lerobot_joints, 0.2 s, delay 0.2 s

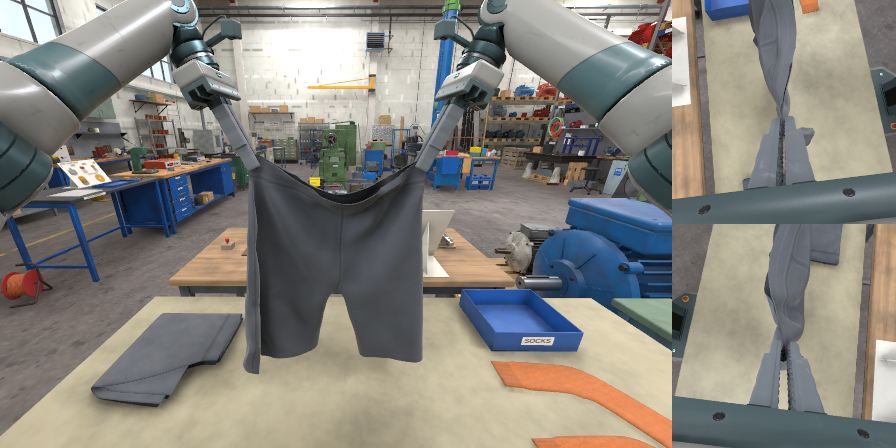R joints 123 23 -80 47 122 -112 -48, 661 -165 551, 0 43 -90, 100 0 0, 9. L joints 123 22 -80 46 122 -112 -49, 663 159 551, -1 -43 -90, -100 1 0, 4. Torso joints 639. Base. Head 0 19. Camera 150 0 606, 94 0 -33, 0 -100 0
{"right_j1.pos": 123.1, "right_j2.pos": 23.3, "right_j3.pos": -79.9, "right_j4.pos": 47.4, "right_j5.pos": 122.3, "right_j6.pos": -111.9, "right_j7.pos": -48.3, "right_grip.pos": 7, "left_j1.pos": 123.0, "left_j2.pos": 22.1, "left_j3.pos": -79.5, "left_j4.pos": 45.9, "left_j5.pos": 122.0, "left_j6.pos": -112.4, "left_j7.pos": -49.2, "left_grip.pos": 3, "t1.pos": 638.6, "forward.pos": 0.0, "left.pos": 0.0, "turn_left.pos": 0.0, "pan.pos": -0.1, "tilt.pos": 18.9}

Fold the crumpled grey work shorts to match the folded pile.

{"right_j1.pos": 123.2, "right_j2.pos": 23.2, "right_j3.pos": -80.0, "right_j4.pos": 47.4, "right_j5.pos": 122.1, "right_j6.pos": -112.0, "right_j7.pos": -48.4, "right_grip.pos": 6, "left_j1.pos": 123.0, "left_j2.pos": 22.1, "left_j3.pos": -79.6, "left_j4.pos": 45.9, "left_j5.pos": 122.0, "left_j6.pos": -112.4, "left_j7.pos": -49.2, "left_grip.pos": 5, "t1.pos": 638.7, "forward.pos": 0.0, "left.pos": -0.1, "turn_left.pos": 0.0, "pan.pos": -0.1, "tilt.pos": 19.0}
